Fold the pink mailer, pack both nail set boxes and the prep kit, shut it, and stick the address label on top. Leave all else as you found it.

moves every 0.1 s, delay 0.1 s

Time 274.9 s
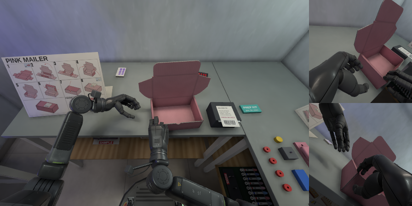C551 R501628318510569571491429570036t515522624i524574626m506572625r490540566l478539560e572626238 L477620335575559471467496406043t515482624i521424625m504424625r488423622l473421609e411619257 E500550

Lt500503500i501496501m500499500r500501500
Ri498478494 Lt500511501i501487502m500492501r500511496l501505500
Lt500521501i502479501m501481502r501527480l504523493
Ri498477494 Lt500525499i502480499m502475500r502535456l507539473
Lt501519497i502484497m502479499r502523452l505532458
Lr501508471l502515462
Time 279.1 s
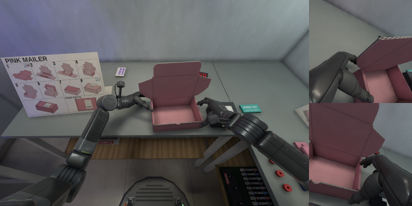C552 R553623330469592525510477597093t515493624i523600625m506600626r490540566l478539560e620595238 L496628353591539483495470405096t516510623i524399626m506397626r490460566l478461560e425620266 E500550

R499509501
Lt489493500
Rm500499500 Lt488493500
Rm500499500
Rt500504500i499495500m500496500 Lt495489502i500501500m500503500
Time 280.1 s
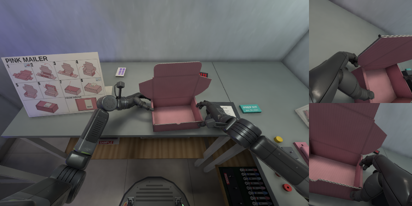C551 R553627332469591529512473596074t515504625i524597625m505590625r490540566l478539560e618598236 L496629352591538481494468405079t520503624i523408625m506410625r490460566l478461560e426621265 E500550

R498507502499501500500t500513500i499487501m501495499r500500497 L501505499499500501500t494492500
R498507503499501500500t500514500m501494499r500500497l501500497 L501505499499501500500
Rt501515500i498486501m500494500r500500497 L501506499t494495501
R498507502t501515500i498486501m501494500r500500497l501500498 Lt494491501i500503500m500503500r500500499l501500499
Ri498485501r500500497l500500498 Lt494485501i500506500m500506500r500500497l501500497
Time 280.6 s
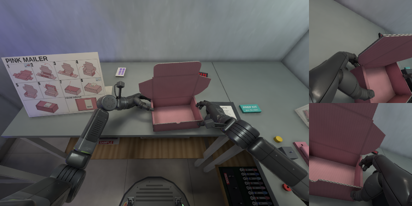C551 R553627333470590532514471595069t515507624i525595625m505586625r490540562l479539556e616600235 L496629352591537479492466406075t522502624i523412625m506412625r490460566l478461560e425620266 E500550

Rr500500497l500500498 Lt494480501i500507500m500508500
Lm500507499r500500497l501500497
Rr500501497l500501498 Lt493482500i500504500m500507499r500500497l501500497
Lt493484500r500500497
Lt493485500i500503500r500500497l500500498
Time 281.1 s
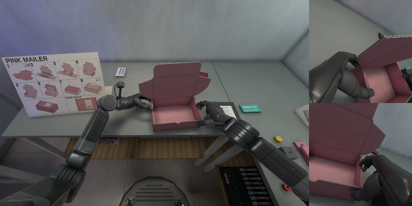C551 R553627333470590532514471595069t515507625i525595625m506586625r490540558l479540553e616600235 L497629352591537479492466406069t523499624i523417626m507413625r490460562l479461556e425620266 E500550

Rr499501499l500501498 Lt493486501i500502500m500505500r500500497l500500498
Ri498486501l500501499 Lt493487501i500501500
R498508500t501508500i498489501m501499500r500500502l500500501 L500505501501499501500t492491501i500497500m500501500r500500501l500500501
R498508499496499499500t501500500i498495501m501504500r500499504l500499503 L500505502502499501500t492498500i500491500m500495500r500500502l500500504
R498508499t500495500i498497501m501506500r500499508l501498506 L500505502502499501500t492500500i500489500m500492500r500499505l500501503
R498508499496499500500t500494500m501506500 L500505502502499501500t491500500i500491500m500492500l500500502
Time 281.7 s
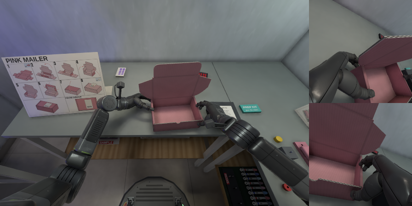C551 R553627333470590531513472595070t515506625i525596625m506587625r490540560l478540554e616599236 L496629352591537480493467406076t523502624i524411626m507411625r490461561l479461556e425621266 E500550

R498508499496499500500i498495501m501506500l500499504 Lt490498501r500499503l500500502
Ri498493501r500500502l500500502 Lt488496501r500500502
Ri498492501m501503500 Lt487494501r500500502
Ri498491501 Lt485493500l501500501
Ri498490501 Lt484492500
Ri497489502 Lt483492500
Ri497488502 Lt482491500l500500501
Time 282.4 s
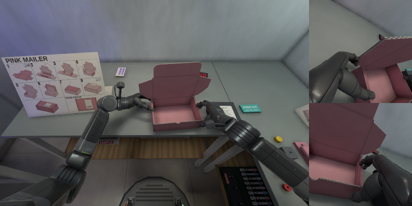C551 R553627332469590531513472595080t515501625i525597625m506594625r490540566l479539559e617599235 L497629352591537481494468406085t522505624i524405626m507405625r490460566l479461559e426621266 E500550

Ri497487502m500500501 Lt481490499
R498506500i497487501 L500504500t481489499
R498501500i497486501 L500500500t480489499
R499496499i497485501m500499500 L499495500502500502500t480488499
R499492499 L499492500
R498487499i499490500 L493491500t485489499
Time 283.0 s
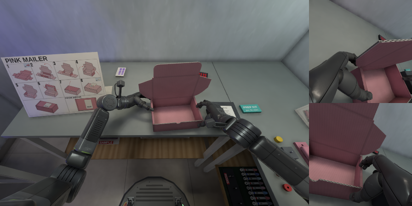C552 R553626332469591529512473596077t515501625i523591626m506594626r490540566l479539559e617598236 L497627352591538482494467406083t514503624i524405626m507405625r490460566l479461560e425620266 E500550

R498481500i500498500 L478495500t490491499
R498477501i502508500 L465497496t495494499
R498476501t500501500i502510500 L461491483t498497500
R499476500 L466481470t500501500
R500477499 L475470461t507505501
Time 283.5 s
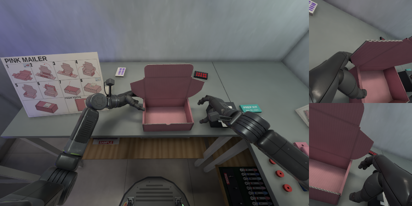C552 R553616332469591528512475596075t515501625i523589626m506593626r490540566l479539559e619595239 L485623349590539482495468405073t503493623i524405626m507405625r490460566l479461560e417619262 E500550

R500480499 L484470462t510507501
R500488500 L492481476t509506501
Ri500501500 Lt506504500
hold
R499500501
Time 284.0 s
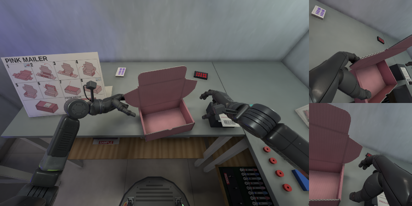C552 R553608332469591528512475596076t515502625i524592626m506593626r490540566l479539559e621592243 L478612335590539483495469405081t514500625i524405626m507404625r490460566l479461560e408619253 E500550

R495500498499498498500t500503500i500499500m500497500 L498500501t500505500i500495500m500496500
R484502491495492493500t500509500i500493500m500491500 L492500505t500510499i500490499m500490500
R473504485492487488500t500511500i500491500m500489500 L484500506t500510499i500491499m500490500
R468505483491484486500t500511500i500491500m500488500 L474501501i500495499
R468506483491485487500t500510500i500491500m500488500 L467502495
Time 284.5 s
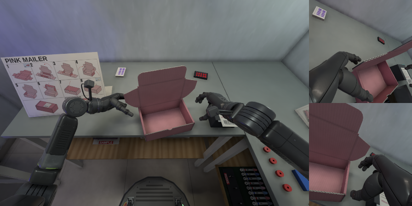C552 R547610328476595519500481598062t515509625i524586626m506585626r490540566l479539559e619593249 L475613337590539482495469405096t515510624i524395625m507396626r490460566l479461560e407618253 E500550

R469510483492486488500t500509500i500490500m500487500 L465502492
R473515485493489490500t500509500i500488500m500492500 L469501488
R481521491496494495500t500508499i500493499m500494499 L478500480
R488524496t500503499i500494499 L487499472
R494525498t500503500e498506492 L495497467e496499469
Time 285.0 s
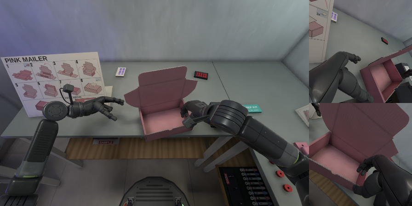C552 R533617320492600502476496597032t515523625i524571626m506570626r490540566l479539559e609599262 L459613331590539482495469405096t515512623i524394624m507394625r490460566l479461560e399615244 E500550

R498523499500500500500t500503499i500496499m500498499e501504491 L500496470
R500521500t500498500i500501500m500500501 L501498483
R500518500t500501500i500500501m500499500 L501499495
R500511500t501511498i499496500m500495499r500501498l500500499
Rt500501501i500499500m501500500r500500501l500500501
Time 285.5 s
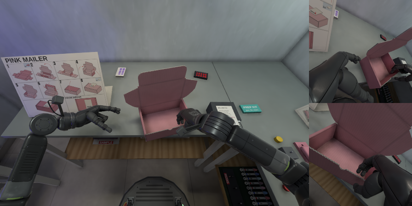C552 R531629319492600502476496597028t515525624i524568625m506568625r490540566l479539559e608602258 L457612320590539482495469405096t515512623i524394624m507394625r490460566l479461560e397614233 E500550

Rm500501501r500500501
Rt499495501m500503501
hold
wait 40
Rt500504500i500496500m500495500
Rt500505500
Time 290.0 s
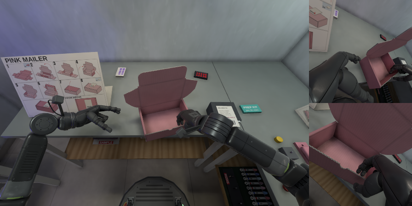C552 R531630319492600502476496597026t515527624i524567625m506567625r490540566l478539560e608603257 L457612320590539482495469405096t515512623i524394624m507394625r490460566l479461560e397614233 E500550

Rt500505500i500496500m500494500
Rt500504500i500495500m500494500
Rt500504500m500494500
Ri500495500m500494500
Rt500504500i500495500m500494500
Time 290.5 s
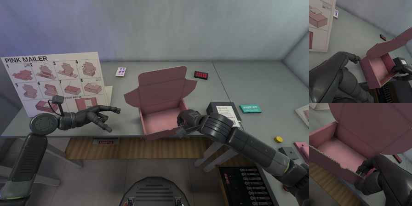C552 R531630319492600502476496597011t515533624i524561625m506559626r490540566l478539560e608603257 L457612320590539482495469405096t515512623i524394624m507394625r490460566l479461560e397614233 E500550

Rt500504500i500495500m500494500
Rt500504500i500495500
Rt500504500i500495500m500499499
Rt500503499i500499499m500497498
Rt501513495i498495497m499492496r500500498l501500498
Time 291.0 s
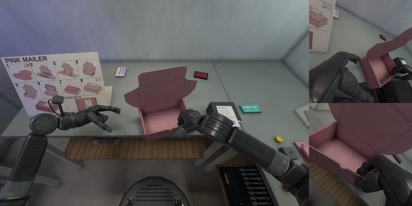C552 R531630319492600502476496597001t515537625i524554626m506553626r490540566l478539560e608603257 L457612320590539482495469405096t515512623i524394624m507394625r490460566l479461560e397614233 E500550

Rt502523490i497491495m499487493r500500497
Rt503526488i497488495m498485492l501500497
Rr500500497l501500497
Rr500500497
Rt503526488r500500497l501500498
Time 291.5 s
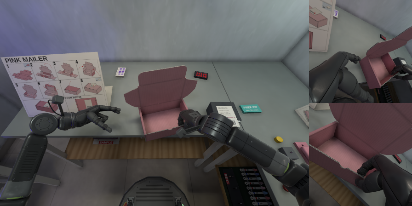C552 R531630319492600502476496597000t516539624i522552624m509551625r490540563l479539557e608603257 L457612320590539482495469405096t515512623i524394624m507394625r490460566l479461560e397614233 E500550

Rr500500497l500500498
hold
Rm496485492r500501497l500500498
hold
hold
Ri499490496r500501498l500501499
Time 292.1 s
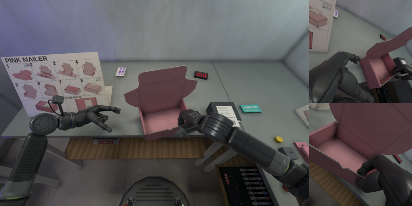C552 R531630319492600502476496597000t515539624i522552624m507551626r490541558l479539553e608603257 L457612320590539482495469405096t515512623i524394624m507394625r490460566l479461560e397614233 E500550

hold
hold
R506499502500504500500t503526488r499501499l500501499
R511499503500509500500
R512500502500511500500
R512500502500511500500
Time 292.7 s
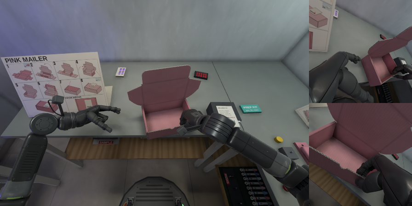C552 R534630320492600503484496599000t515539624i524551625m506551626r490542556l478541551e609603256 L457612320590539482495469405096t515512623i524394624m507394625r490460566l479461560e397614233 E500550

R513500503500511500500
R513500503499511500500
R512500502499511500500
R511499502500510500500
R507499502500506499500
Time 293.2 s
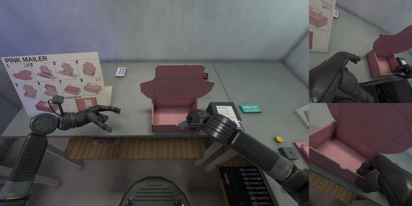C552 R541630321493600504504497600000t515539624i524551625m506551626r490542556l478541551e609604254 L457612320590539482495469405096t515512623i524394624m507394625r490460566l479461560e397614233 E500550

R503500501
hold
R500500500500500500500
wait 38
Ri497491496m498484490r500501500l500501500
Rt502518493i498494498m499490494
R500498501t500504499i500499500m499497499r500500499l501500500
R500497501t500499500i500501500m499501500r500499500l500499500
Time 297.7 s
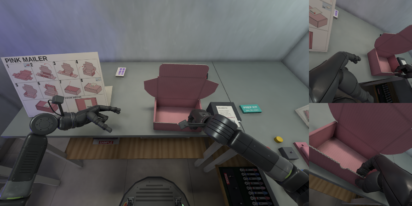C552 R542630321493600504508496600000t515539624i524552625m507551626r490543556l478542551e608604254 L457612320590539482495469405096t515512623i524394624m507394625r490460566l479461560e397614233 E500550

R501497501t500499500i500501500m500501500
R501490500t500499499i500502499m500502499
R502469500t500498500i500503500m500502500
R508454502t500493500i501508500m500509500r500499502l501500501
R525459506500499501500t500488501i500513501m500514500r500499504l502498503e520474507
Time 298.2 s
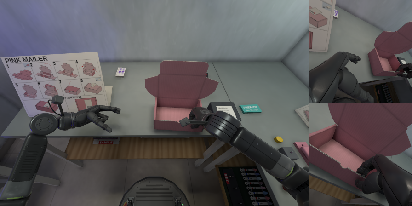C552 R543624321493600504508496600003t515536624i524554625m506554626r490542556l478541551e608603256 L457612320590539482495469405096t515512623i524394624m507394625r490460566l479461560e397614233 E500550

R542474509499498501500t500484500i500516500m500517499l501499505
R553487511499498502500t500483500i499518500m500518500r500500506l500499503
R557496512499498502500t500482500i499518500m500518500r500500505l500500502
R559498513499498501500t500485500i500515500m500515500r500500504l500500502
R557498513499498501500t500492500i500509500
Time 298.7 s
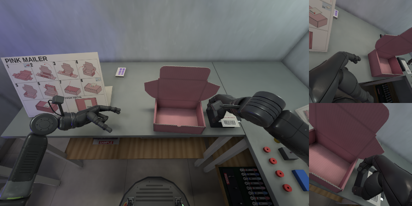C552 R565611325491600503505498600049t515515625i524578625m506578626r490540563l478539556e624585248 L457613320590539482495469405096t515512623i524394624m507394625r490460566l479461560e397614233 E500550

R557499515500498502500r500500502
R557500517500498502500l501500502 L499500501
R555501521500498501500
R553502524500499501500
R553503526499499501500l500500501
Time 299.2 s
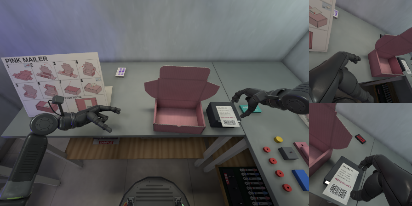C552 R595611333488599501501499600066t515506625i524587625m506587625r490540566l479539559e634562237 L457613320590539482495469405096t515512623i524394624m507394625r490460566l479461560e396615233 E500550

R552504526499498501500
R552505526
R549511526500499500500
R539525527
R526532524
